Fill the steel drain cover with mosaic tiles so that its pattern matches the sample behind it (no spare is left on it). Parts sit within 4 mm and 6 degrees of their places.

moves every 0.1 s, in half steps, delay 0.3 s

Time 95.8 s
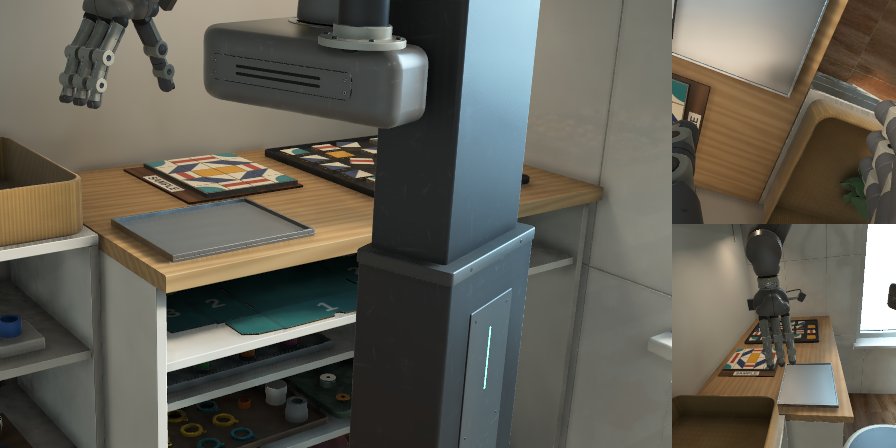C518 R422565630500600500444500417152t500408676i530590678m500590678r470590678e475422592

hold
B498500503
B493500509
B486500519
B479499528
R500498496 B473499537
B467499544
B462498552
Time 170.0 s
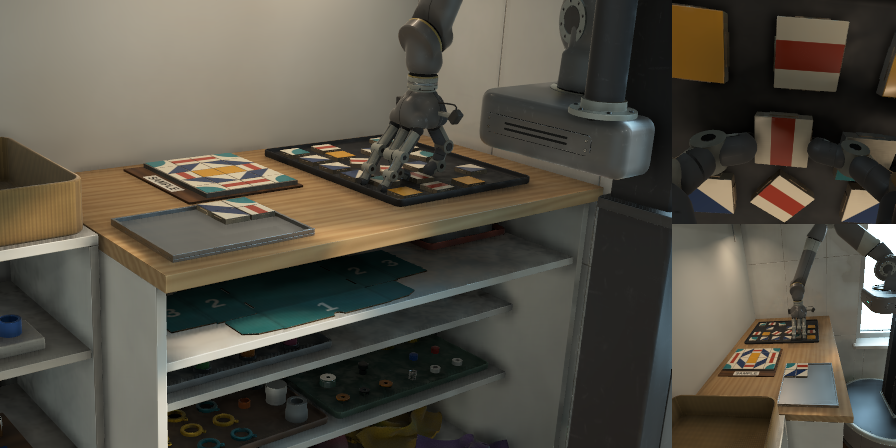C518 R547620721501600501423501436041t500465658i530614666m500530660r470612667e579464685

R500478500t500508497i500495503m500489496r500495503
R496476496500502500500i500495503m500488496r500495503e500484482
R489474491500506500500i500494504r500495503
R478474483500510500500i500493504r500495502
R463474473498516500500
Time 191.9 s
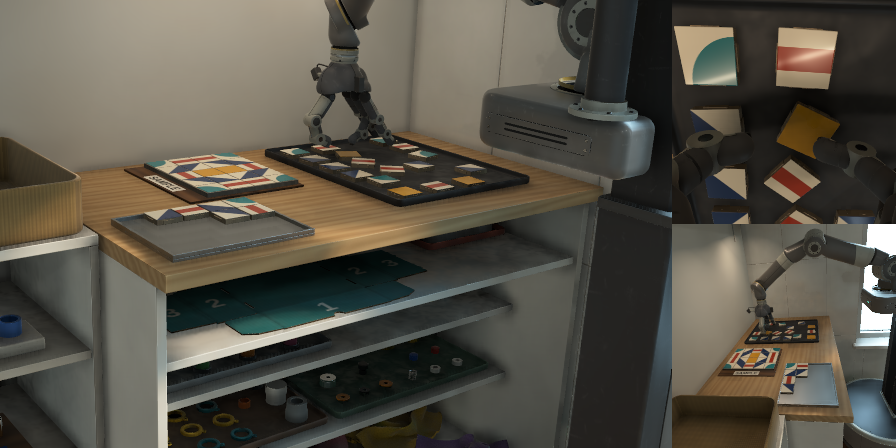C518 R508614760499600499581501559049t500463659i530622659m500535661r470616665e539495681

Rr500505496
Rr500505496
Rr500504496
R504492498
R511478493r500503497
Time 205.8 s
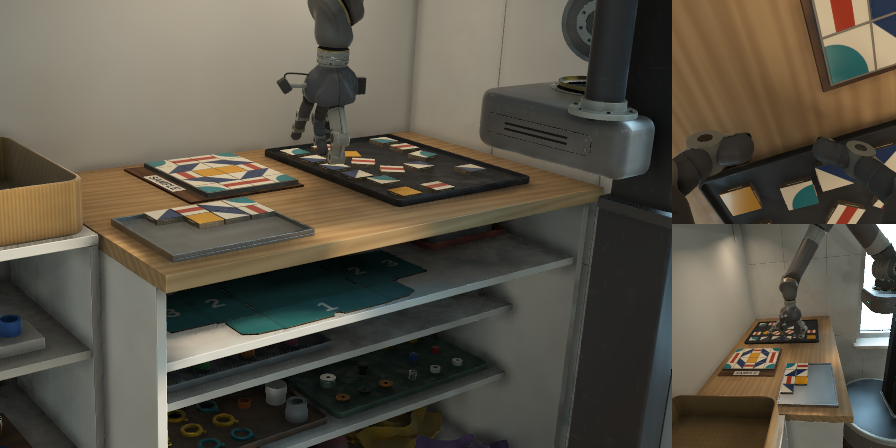C518 R506606699499600503474497597049t500463658i530625657m500535661r470625657e548460653

R569516583498514500500
R564518576498514500500
R555518563500512500500
R542516551500510500500
R530516536
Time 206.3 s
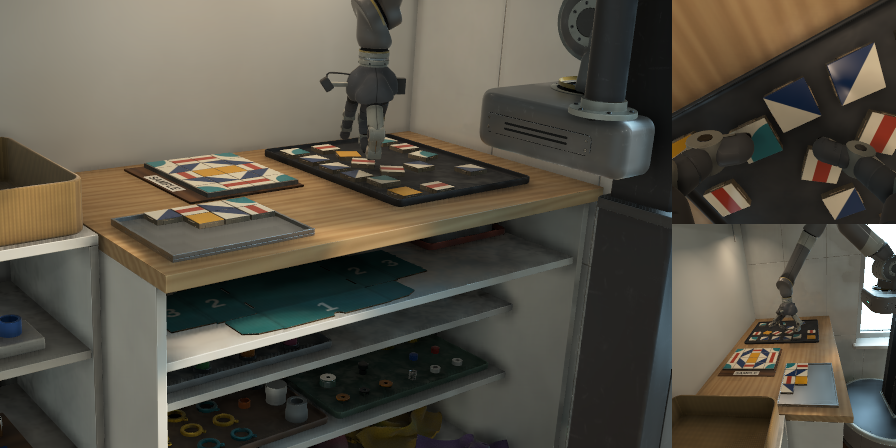C518 R526610723500600500489500599049t500463658i530625657m500535661r470625657e554465669

R518514522500504500500
R511510511
R503506506
hold
R500502500
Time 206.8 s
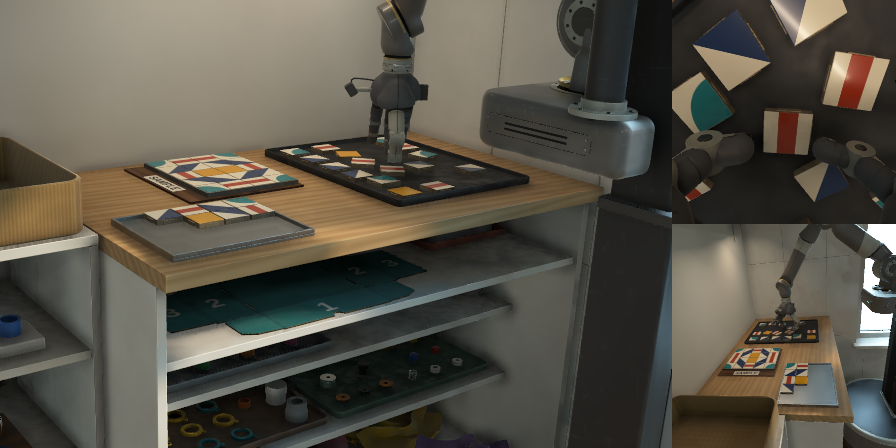C518 R535615733500600498496502600049t500463658i530625657m500535661r470625657e557469676

hold
hold
hold
R500508500
R502516498500502498500
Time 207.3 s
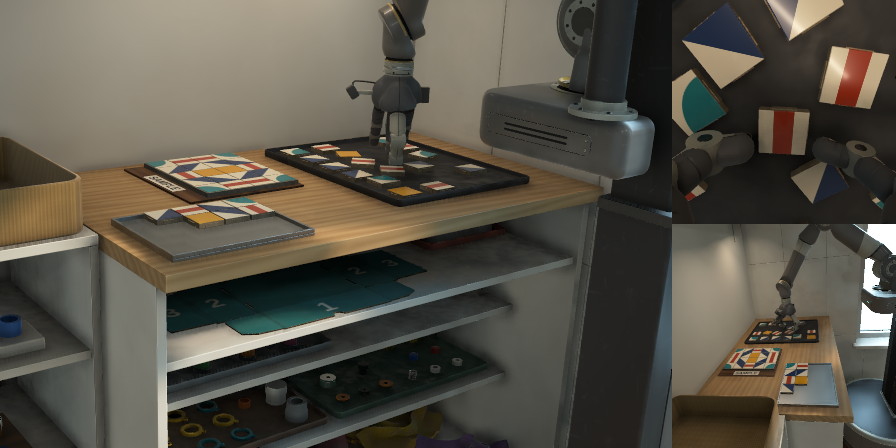C518 R535616734500600499496501600049t500463658i530625657m500535661r470625657e557470676

R502520498
R500518498
R502514498
R502510500
hold
hold
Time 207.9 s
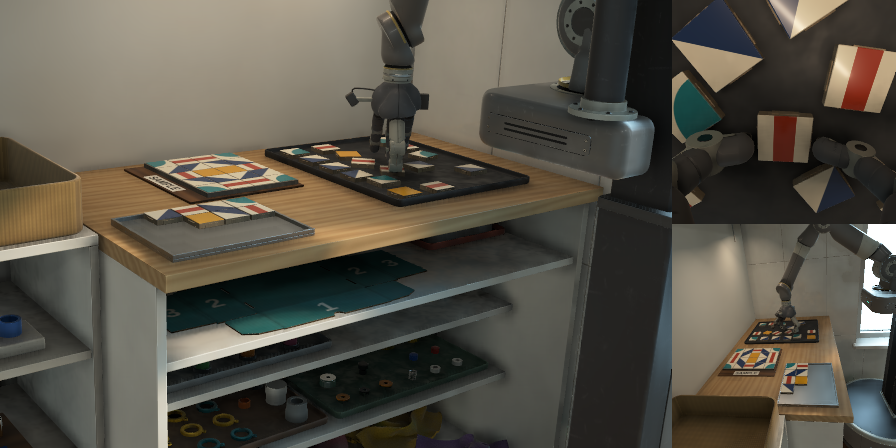C518 R536620734501600499497501600049t500463658i530625657m500535661r470625657e555472678

hold
Rt500505500m500495499
hold
hold
Rt500500499m500496499
Rt500502499i500497503m500492498r500499501
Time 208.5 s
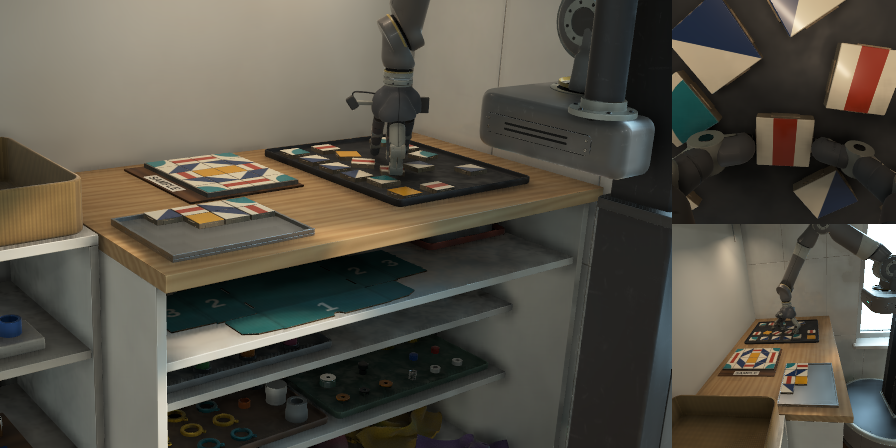C518 R536621734501600499497501600043t500466658i530625657m500532660r470625657e555473678

Ri500493506r500496503
Rt500504499i500493506r500495504
Ri500494505m500493498r500494505
Rt500505498i500493505m500492497r500492506
Rt500506498i500493505m500491497r500492506
Ri500493505r500492506
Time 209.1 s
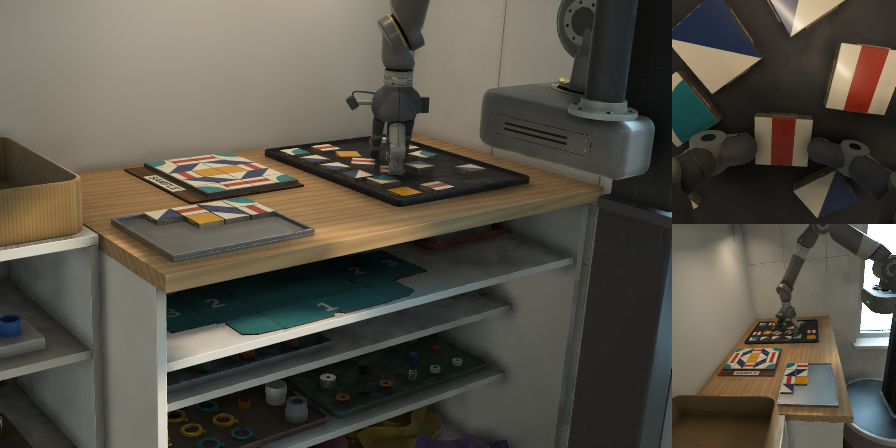C518 R536621734501600499497501600041t500465658i530618663m500530660r470620661e555473678

Ri500492505m500490497r500492505
R500500498t500507497i500492505m500489496r500492505
R500500498i500492505r500492505
R500500498t500508497i500492505m500488495r500492505
R498500498
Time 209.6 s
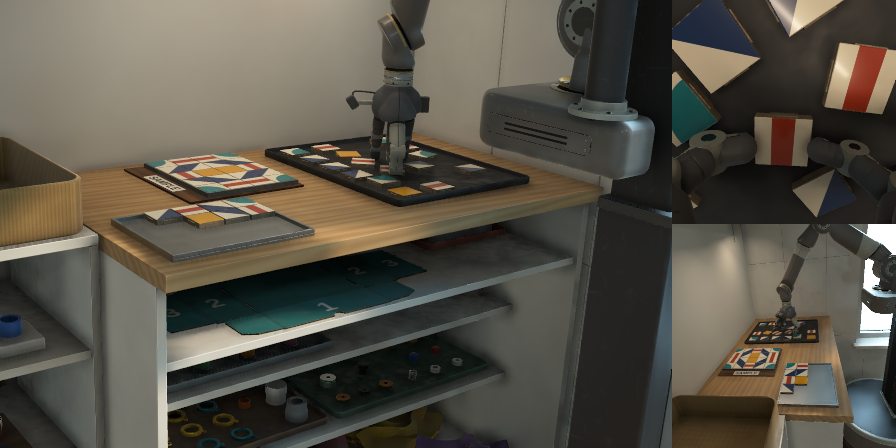C518 R536620734500600500497500600041t500465658i530611667m500530660r470611668e555472678

R498498498i500492505r500492505
R500496498i500492505r500492505
R500490498i500492505r500492504
R500484498
R500480500
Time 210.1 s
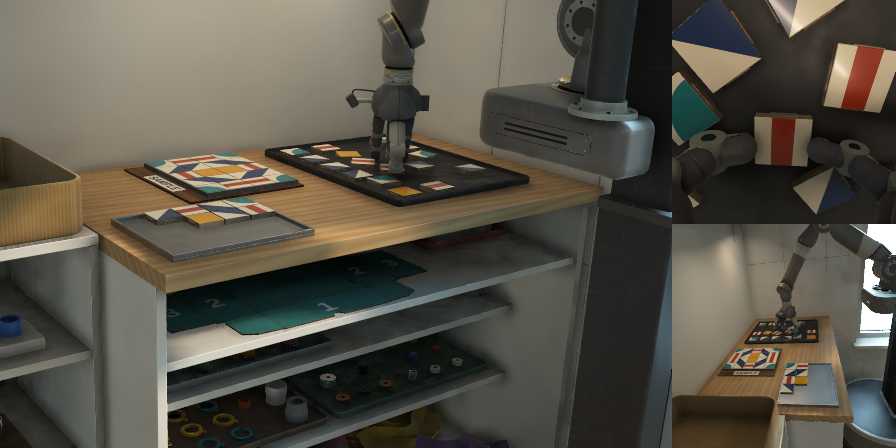C518 R536619734501600500497500600041t500465658i530605671m500530660r470605672e555471677

R500478502r500496502
R496476498
R493474489500504500500
R485474474500508500500
R475474457500512500500
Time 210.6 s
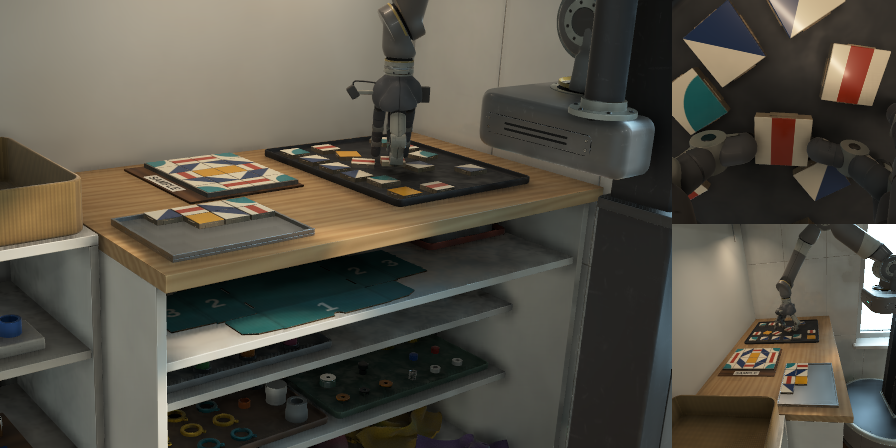C518 R536614733500600499497501600041t500465658i530599675m500530660r470597676e556468675

R465476439500516500500
R455480422500522498500
R448484413500526498500
R446488409502526500500
R448492409502526500500
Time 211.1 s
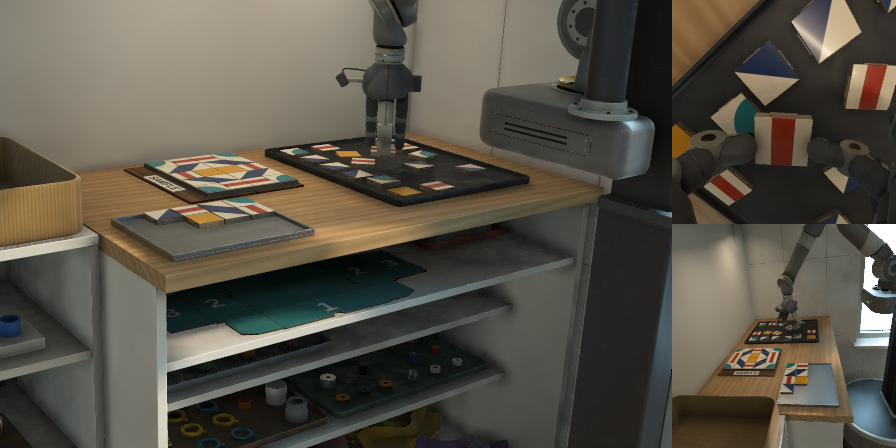C518 R528607720500600499511501599041t500465658i530599675m500530660r470596676e553462663

R446494409500526500500
R446498409500526500500
R448502409500524498500
R448504411500524500500
R446506409500526500500
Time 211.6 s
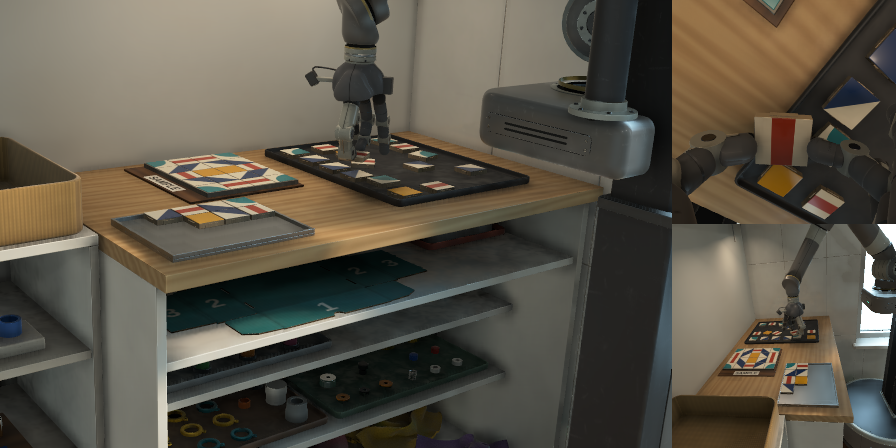C518 R512605694500600501536499593041t500465658i530599675m500530660r470595676e546458644

R448508409500526500500
R446512409500526500500
R448516411500526500500
R446518411500524500500
R448520413502524500500
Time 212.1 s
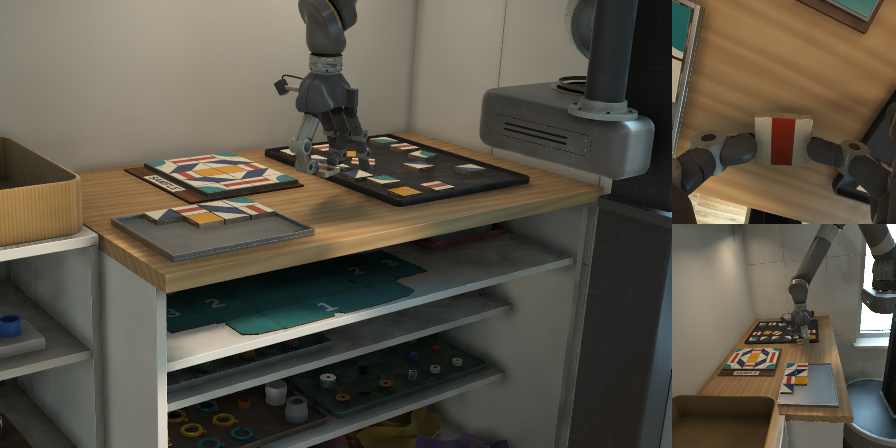C518 R498607669501600501558498581041t500465658i530599675m500530660r470595676e539460626

R453522420502522500500
R462522431500518500500
R470520448500514500500
R478516463500512500500
R487514476
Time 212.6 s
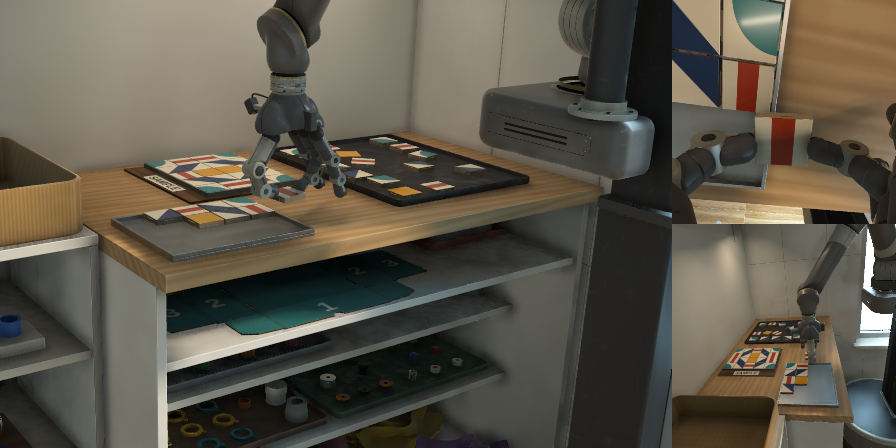C518 R484613647502600502575497567041t500465658i530599675m500530660r470595676e532467609

R493510487500504502500
R496506496
hold
R500500500
R500500500
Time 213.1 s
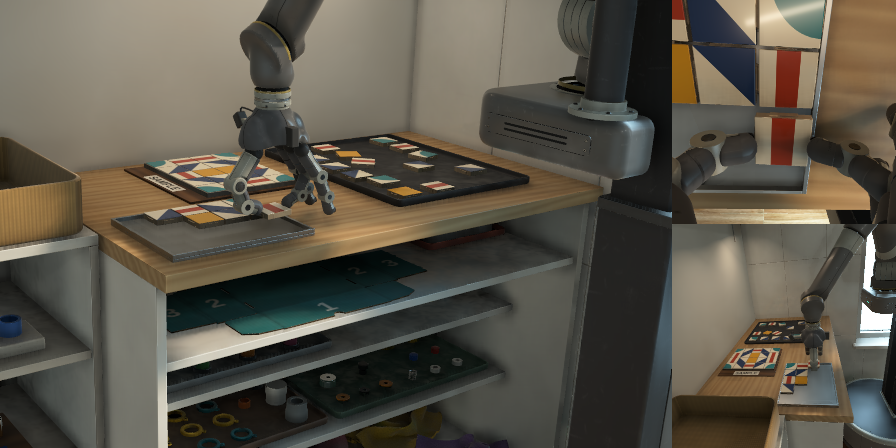C518 R480617641502600502579497561041t500465658i530599675m500530660r470595676e530471604

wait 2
R502502500498500500500
R502506500
R500510500
R500512500
R500510500
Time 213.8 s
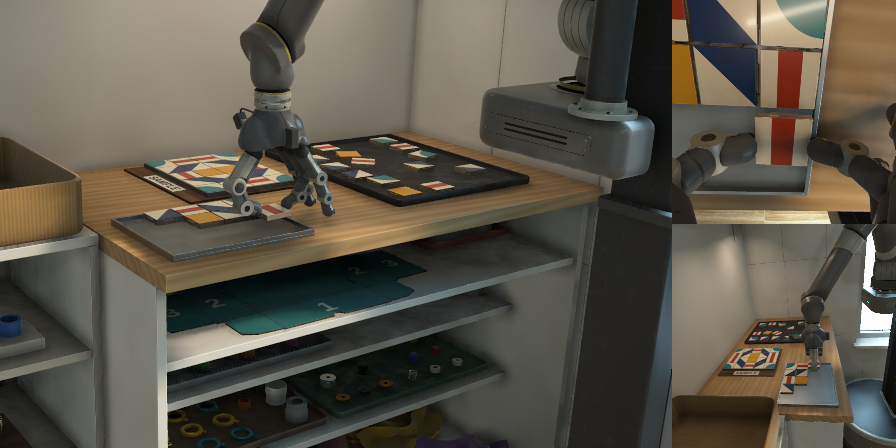C518 R481617641502600501579498561041t500465658i530599675m500530660r470595676e530471605

R500506502
R502502504
R502500504
R502500504
hold
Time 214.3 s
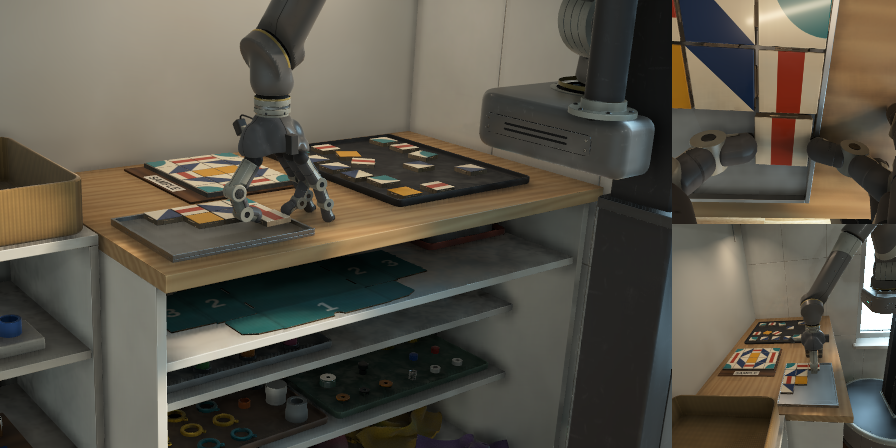C518 R480620641502600501579498561041t500465658i530599675m500530660r470596676e528473606

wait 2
Rt500504498m500494498
Rt500501500m500499500
Rt500498500m500502500
Rt500497500m500503500
Rt500495501m500505500
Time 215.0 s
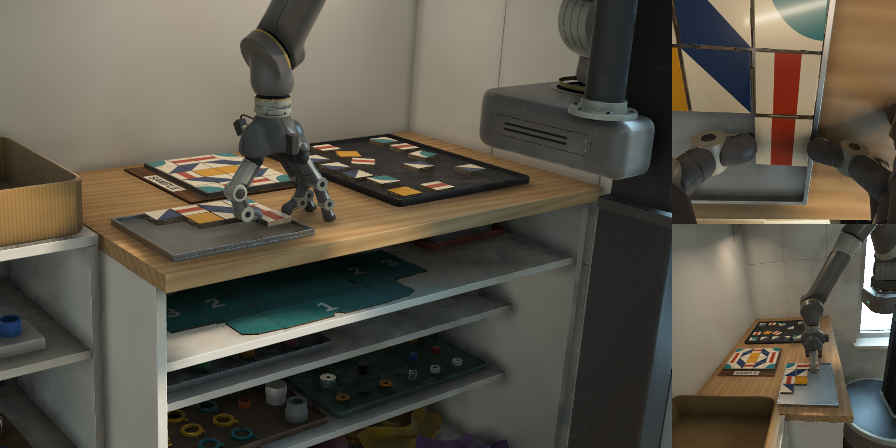C518 R481620641502600501579497561041t500465658i530599675m500530660r470596676e528473606

Rt500497500
Rt500498500
R500496500
R500492500
R500488500i500503498r500504498
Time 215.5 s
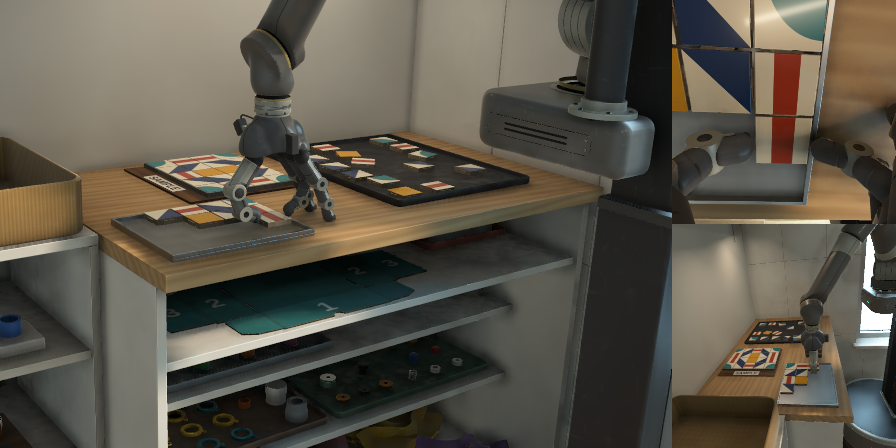C518 R481620641502600501579497561049t500462658i530599675m500534661r470596676e528473606

R504482504t500501500i500514492r500516491
R509474513i500519487r500522487
R517472530t500502500i500517488r500518489
R526474549500498500500i500510492r500513490
R538476569498496500500i500509493
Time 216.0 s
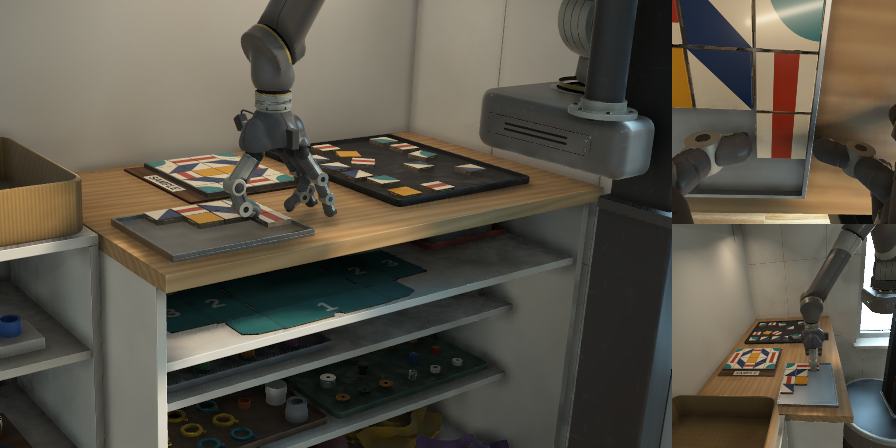C518 R481617642502600501579498561050t500461658i530609670m500535661r470605671e531469606

R550476588498494500500
R557478601500494500500i500504496r500505496
R558482604500494500500i500504496
R558488602500494500500i500504496r500505496
R558492604500496500500i500505496
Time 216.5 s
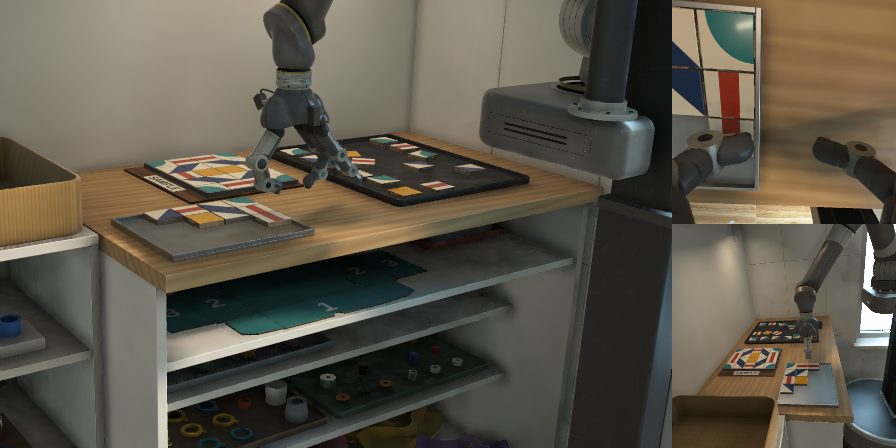C518 R491609660502600501577498564048t500463658i530621660m500535661r470619662e536463619

R558494604500496500500
R558496604500494500500i500503497
R558498604500494500500r500502498
R558498602500496500500
R558498602500496500500
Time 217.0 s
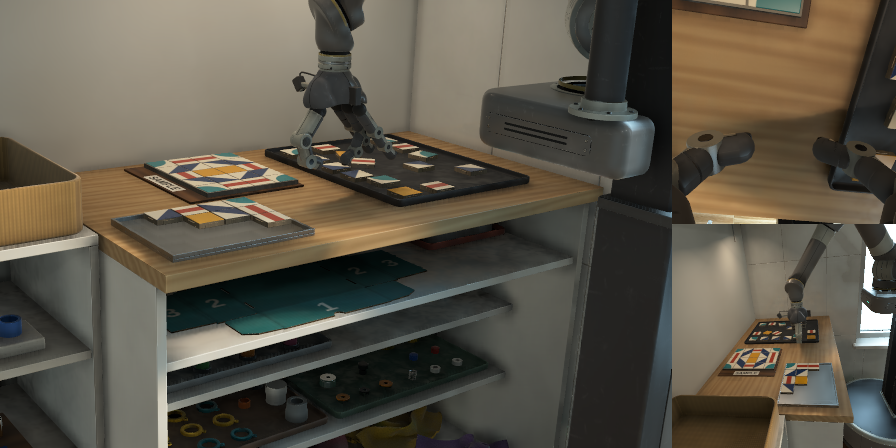C518 R508607689501600500573499568048t500463658i530624657m500535661r470623659e541461639

R558498604500494500500r500503497
R556500603500494502500
R558502604500496502500
R558504604502496500500
R557506601502494500500
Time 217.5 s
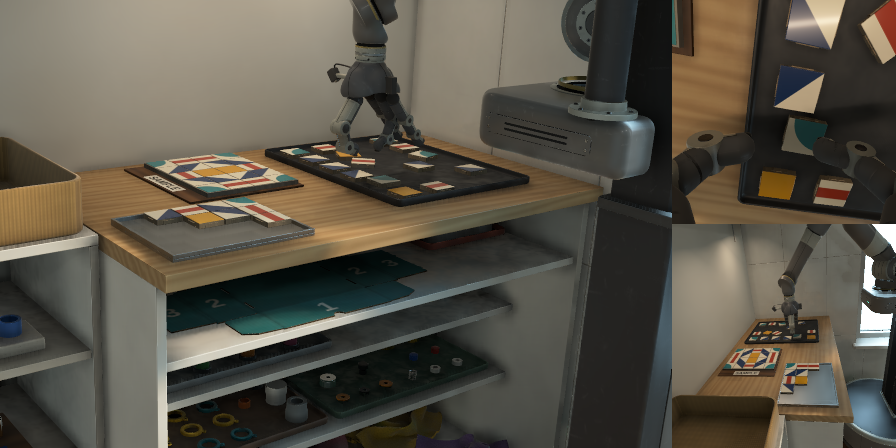C518 R524606717501600499569500572048t500463658i530625657m500535661r470623659e547464658

R557510601500494500500
R558514604500496500500
R557516599502496500500
R552518591502496502500
R543518576500496502500
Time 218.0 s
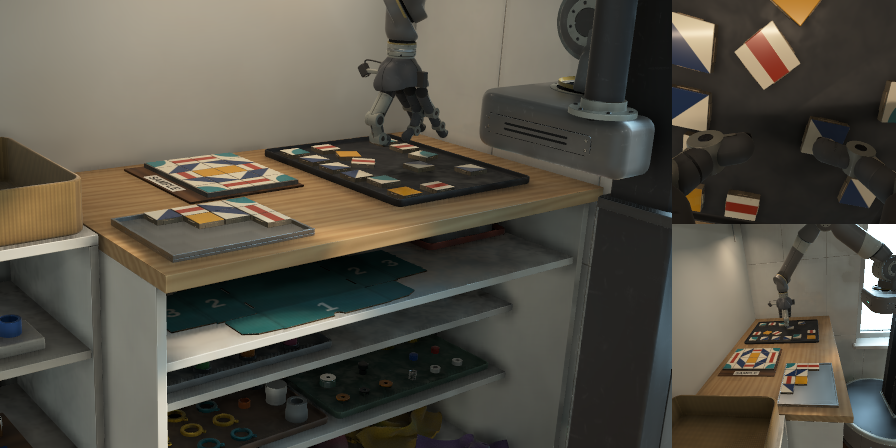C518 R540608746500600499565501576048t500463658i530625657m500535661r470623659e554473677

R535518561502496500500
R523516543
R515512526502498500500
R508510515
R503506506
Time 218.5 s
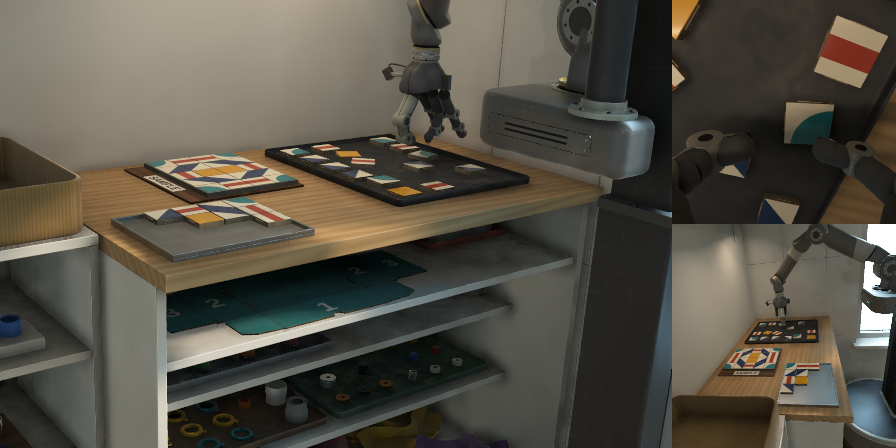C518 R553613767500600499562501578048t500463658i530625657m500535661r470623659e560484691

R500504500
hold
R500500500
hold
hold
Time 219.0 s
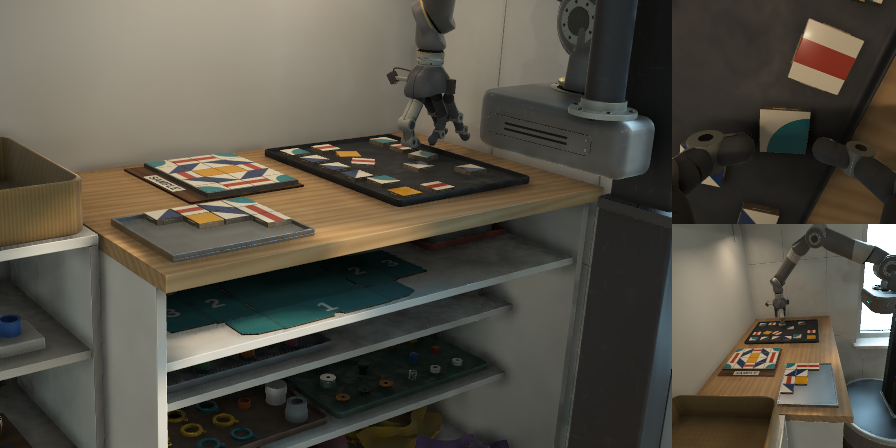C518 R554615770500600499562501579048t500463658i530625657m500535661r470623659e561486693

R500508500
R502518498500502500500
R502522498
R500518500
R500514500
R500510500
R500506500
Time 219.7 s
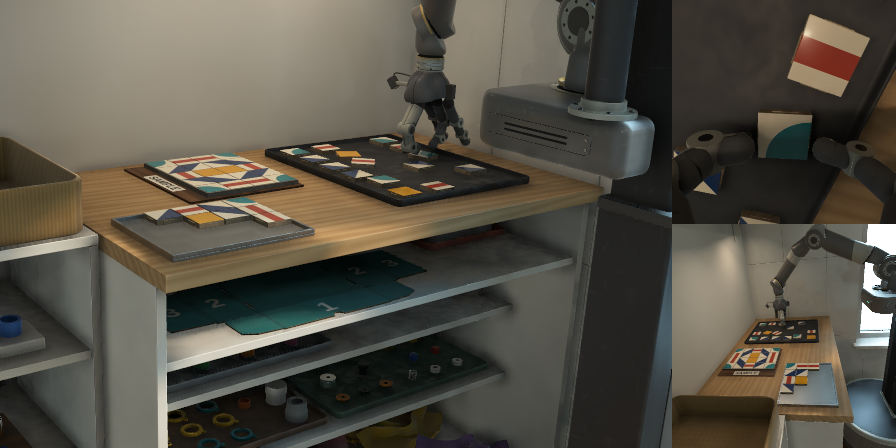C518 R554619770500600499563501578048t500463658i530625657m500535661r470623659e561488694

hold
hold
hold
Rt500504500m500495500r500502498
hold
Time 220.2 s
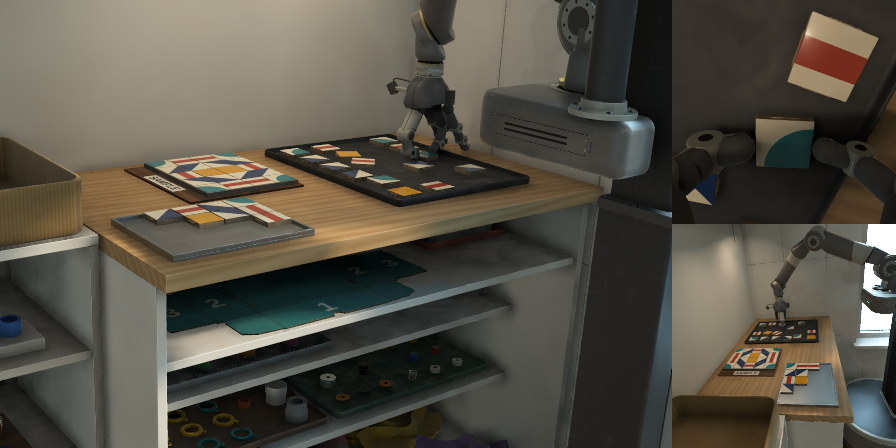C518 R554621770500600499562501578048t500463658i530625657m500535661r470623659e560489694

hold
Rt500499500m500498499
Rt500501499i500496504m500494497r500501499
Rt500504498i500493506m500490495r500497503
Rt500505498i500493506m500490496r500493506
Rt500503498i500492506m500495499r500493505
Rt500504498i500492506r500495504
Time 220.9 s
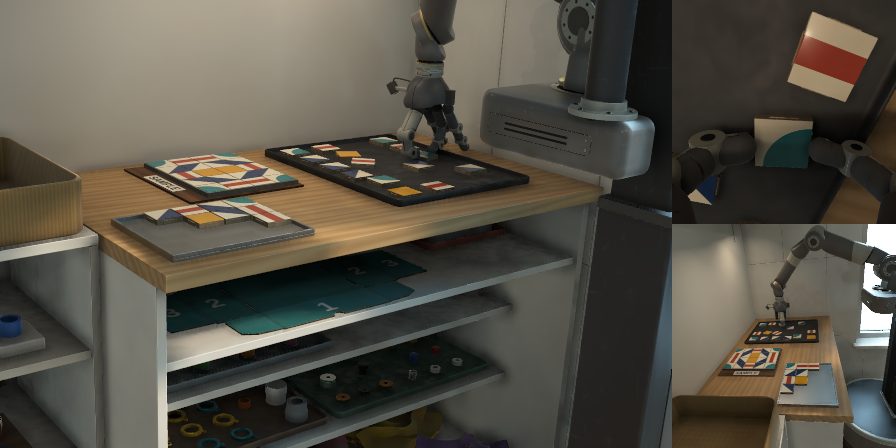C518 R554621770500600499562501578041t500465658i530622660m500530659r470620661e560489694

Ri500492506m500494498r500496503
Rt500505498i500492505m500493498r500495503
R502498500t500507497i500494504m500490497r500497502
Rt500508497i500494503m500489497r500497502
R500498498i500493504r500494503
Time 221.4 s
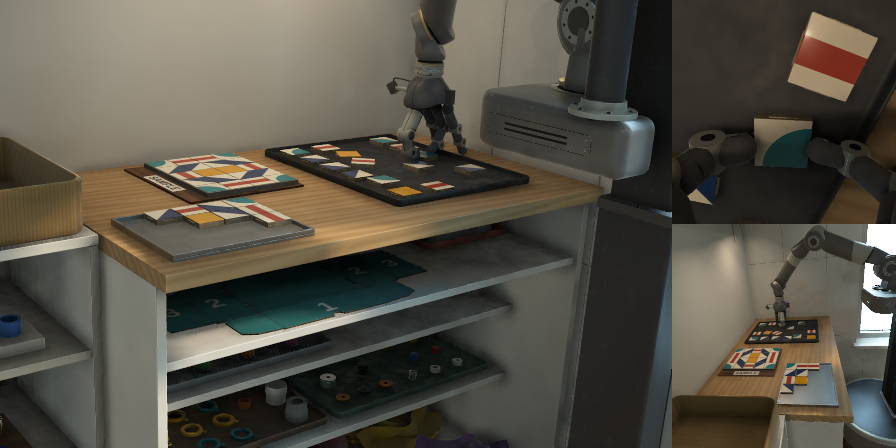C518 R554621770500600499562501578041t500465658i530610669m500530659r470611668e560489694

hold
R498498500i500492504r500495503
R500496500r500493504
R500494500
R500490498i500494503r500496502
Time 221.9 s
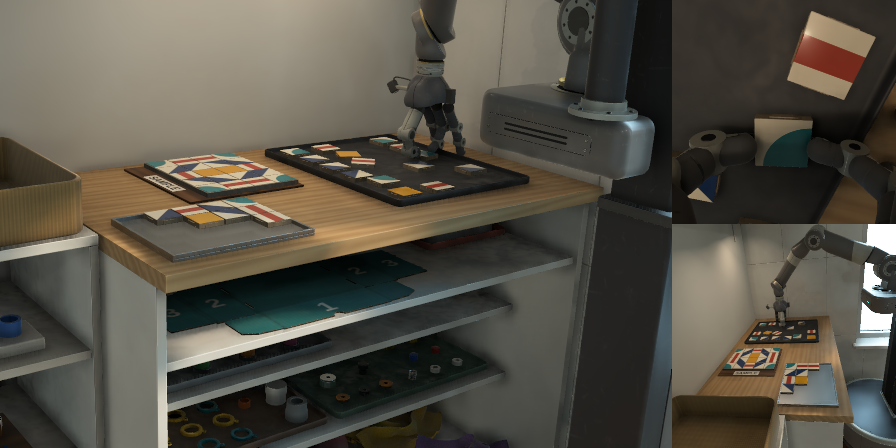C518 R554620770500600500563500578041t500465658i530603673m500530660r470604672e560489694

R500484500
R500478500r500498501
R500476500
R498476496498502500500
R493474489
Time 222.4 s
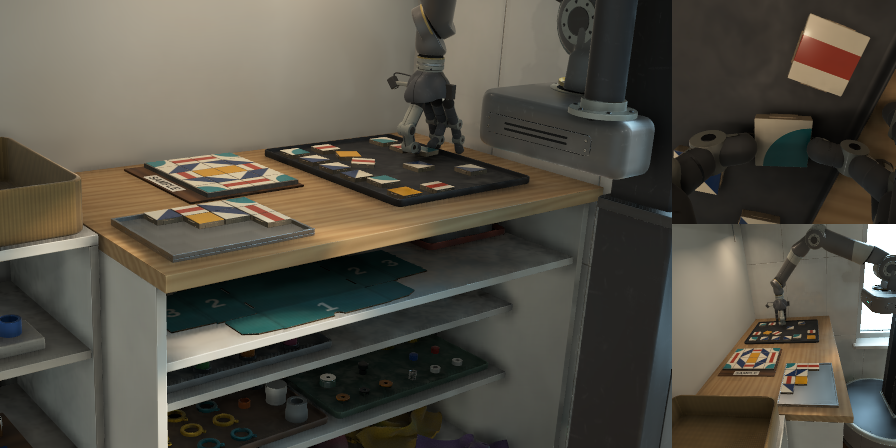C518 R554617770500600499562501578041t500465658i530595676m500530660r470599675e561487693

R487472474
R479472457500502500500
R471476436500504498500
R461480419498504498500
R456484408498504498500e467460436
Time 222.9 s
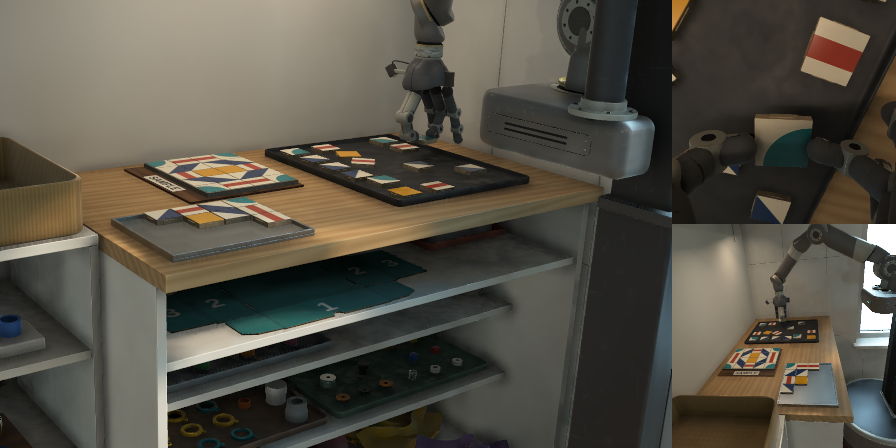C518 R552610766500600499563501577041t500465658i530595676m500530660r470597676e560482690

R455486406498504496500
R455488404498504496500
R455494406498504498500
R457498406498504498500
R455500406496504498500
